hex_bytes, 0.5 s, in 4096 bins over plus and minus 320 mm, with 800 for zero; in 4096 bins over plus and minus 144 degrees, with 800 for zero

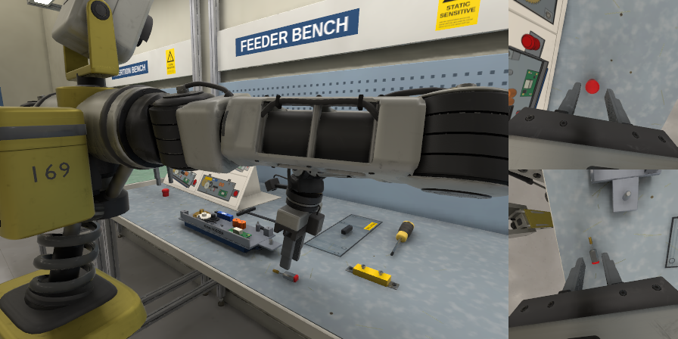R 75 295 536, -15 98 10, 56 0 83, 32. L -372 281 1142, 13 98 -12, -67 0 -74, 45. Base. Camera 343, 0 20 98, 100 0 0

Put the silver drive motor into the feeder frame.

7F07FB856800800800B5F800800800800800800975800800800
